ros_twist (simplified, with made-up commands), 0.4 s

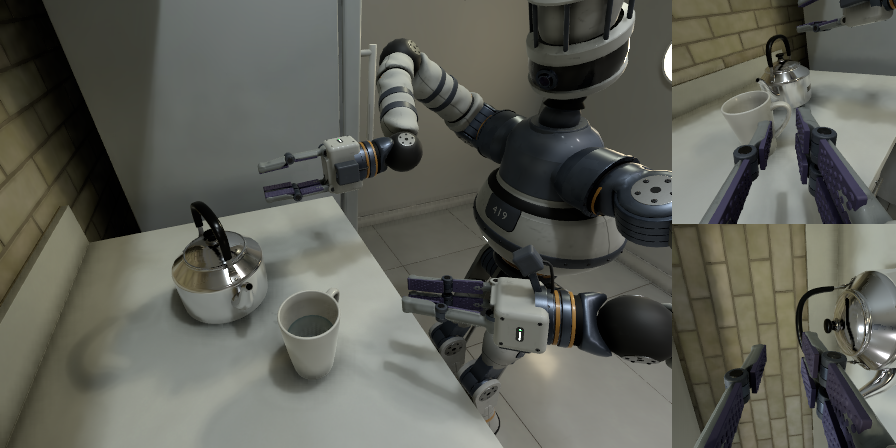R 573 -16 223, 99 -6 -8, -7 9 -99, 34. L 429 224 132, 72 -66 -20, -69 -70 -18, 22. Camera 634 496 483, -26 -78 -57, -94 33 -2

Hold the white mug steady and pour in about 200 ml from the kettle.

finished: true
